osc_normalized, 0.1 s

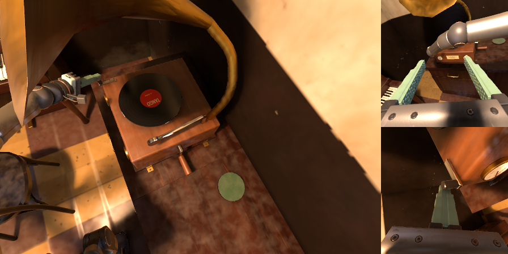R 686 -457 181, 50 -71 -50, -27 42 -87, 0. L 336 -6 481, 35 -89 -29, -93 -30 -18, 80. Camera 140 -521 819, 29 -27 -92, -44 -89 12

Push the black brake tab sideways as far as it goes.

[-0.040, -0.012, 0.003, 0.000, 0.000, 0.000, 1.00, 0.000, 0.000, 0.000, 0.000, 0.000, 0.000, -1.00]
